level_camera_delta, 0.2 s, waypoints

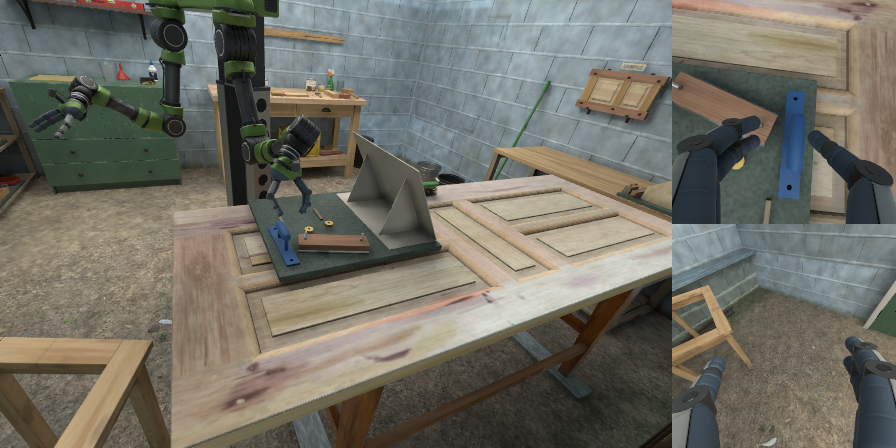R -994 374 1112, -40 54 -74, -88 0 47, 126, tips 0 -75 146, 12 74 147, -12 74 147. L -87 431 793, 22 87 -45, -90 0 -43, 51, tips 0 35 145, 12 -34 146, -12 -33 146. Base. Camera 1373, 5 51 86, 100 -10 0

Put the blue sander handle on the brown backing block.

R499500500500500500500 L480525504500500500499t500500500i500500500m500500500 B500499500
